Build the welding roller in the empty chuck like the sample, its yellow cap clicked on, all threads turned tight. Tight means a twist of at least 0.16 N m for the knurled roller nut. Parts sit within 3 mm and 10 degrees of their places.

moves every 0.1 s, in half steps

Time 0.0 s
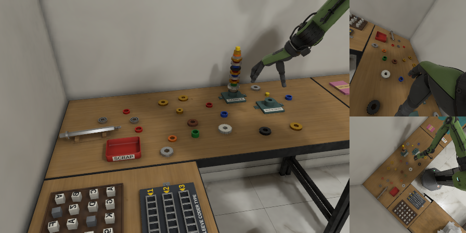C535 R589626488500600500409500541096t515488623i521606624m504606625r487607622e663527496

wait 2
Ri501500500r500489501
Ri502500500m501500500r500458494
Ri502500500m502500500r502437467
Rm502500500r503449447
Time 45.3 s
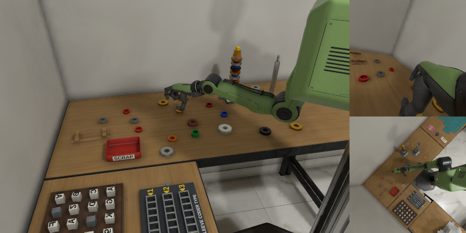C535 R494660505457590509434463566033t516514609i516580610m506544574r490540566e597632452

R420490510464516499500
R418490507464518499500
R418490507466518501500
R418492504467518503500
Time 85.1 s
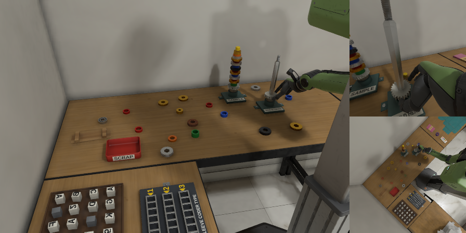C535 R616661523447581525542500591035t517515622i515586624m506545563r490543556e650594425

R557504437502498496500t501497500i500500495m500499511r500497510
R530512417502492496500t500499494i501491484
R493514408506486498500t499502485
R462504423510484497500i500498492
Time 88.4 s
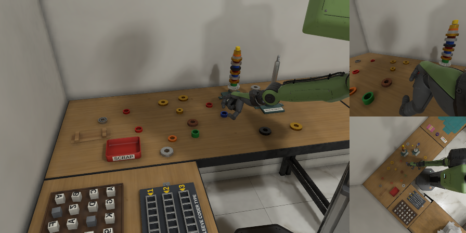C535 R550661487441581494473488595027t516518606i516576608m506544574r490540566e636592428

B500500553
B500500543
B500500531
R503500500 B500500519
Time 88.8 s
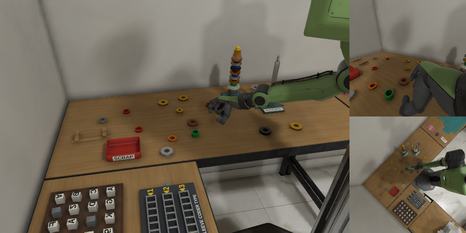C535 R535661477443581485458488590027t516518606i516576608m506544574r490540566e631592432

hold
hold
R500500500
hold
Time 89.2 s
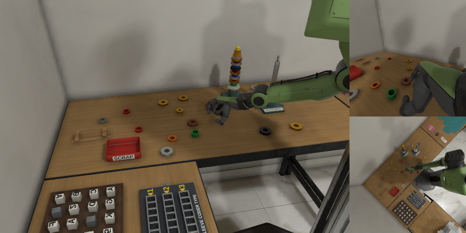C535 R534661476443581484457488589027t516518606i516576608m506544574r490540566e630592432

hold
R498502504
R488510527498502494500
R476520548494506489500
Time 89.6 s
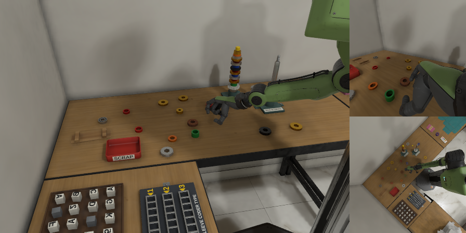C535 R533662480445582484458490590027t516518606i516576608m506544574r490540566e629593434

R467526530492504486500
R468526497490502487500
R478518474491500492500
R490510470495500496500
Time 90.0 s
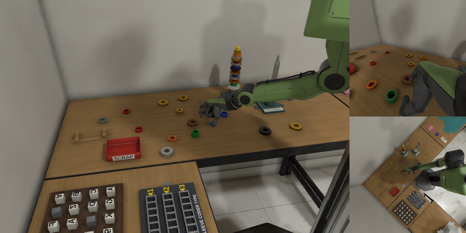C535 R528667480450584480459498591027t516518606i516576608m506544574r490540566e620595436

R500506480
hold
R500500500500500500500
hold
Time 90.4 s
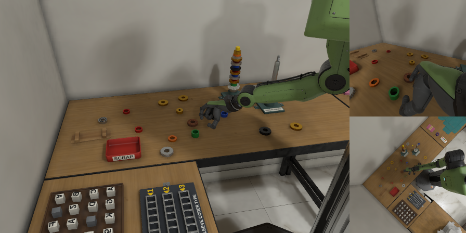C535 R528667478451584478459499591027t516518606i516576608m506544574r490540566e620595435

R499500498
hold
hold
hold
R480504490499496498500
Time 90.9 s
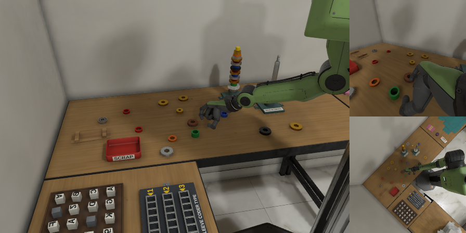C535 R527668478451584478458499591027t516518606i516576608m506544574r490540566e620595435

R460510477500494497500
R454516475500492497500
R460522477500494497500
R471526485500494500500
